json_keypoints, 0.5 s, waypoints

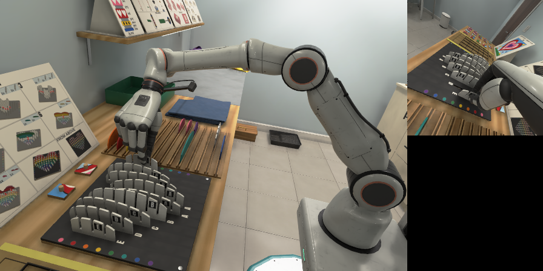R 686 66 884, -4 9 -99, 4 100 9, 0, tips 21 57 176, 23 77 178, 9 64 89, -15 61 79, -31 59 72. Base. Camera 407 641 1302, 17 -87 -46, -96 -25 12
{"arm": {"points": [691.1, 55.1, 1003.6, 685.6, 56.2, 883.3, 686.3, 76.1, 885.2], "thumb": [21.3, 57.2, 175.8], "index": [23.2, 76.8, 177.5], "middle": [9.5, 63.9, 89.3], "ring": [-14.7, 60.7, 79.3], "little": [-31.2, 59.1, 72.3]}, "base": [0.0, 0.0, 0.000]}

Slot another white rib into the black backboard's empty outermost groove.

{"arm": {"points": [686.6, 54.1, 997.4, 686.2, 55.7, 877.0, 686.8, 75.7, 879.0], "thumb": [22.3, 71.2, 171.2], "index": [25.1, 64.2, 172.8], "middle": [9.4, 63.8, 89.1], "ring": [-15.1, 61.2, 78.6], "little": [-30.3, 58.6, 73.0]}, "base": [0.0, 0.1, 0.000]}
